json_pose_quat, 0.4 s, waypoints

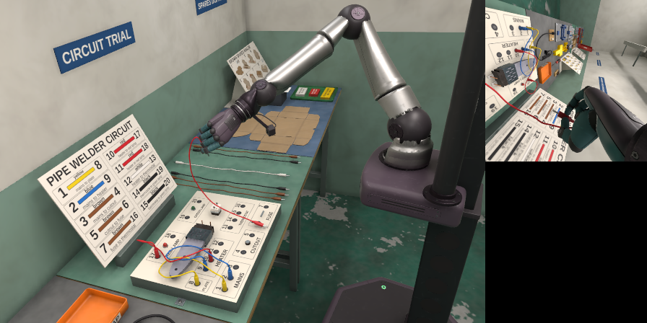R 561 313 1079, 79 27 -55, -31 95 1, 0, tips 18 35 106, 19 55 108, 7 45 63, -10 43 56, -22 42 51. Base. Camera -59 1083 1591, 46 -73 -50, -86 -50 -7
{"arm": {"position": [0.561, 0.313, 1.079], "rotation": [0.467, -0.138, 0.870, 0.079], "gripper": 0.000, "thumb": [0.018, 0.035, 0.106], "index": [0.019, 0.055, 0.108], "middle": [0.007, 0.045, 0.063], "ring": [-0.010, 0.043, 0.056], "little": [-0.022, 0.042, 0.051]}, "base": [0.000, 0.000, 0.000]}

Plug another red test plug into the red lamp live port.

{"arm": {"position": [0.624, 0.410, 0.954], "rotation": [0.452, -0.074, 0.876, 0.151], "thumb": [0.018, 0.042, 0.103], "index": [0.020, 0.048, 0.104], "little": [-0.021, 0.042, 0.051]}}
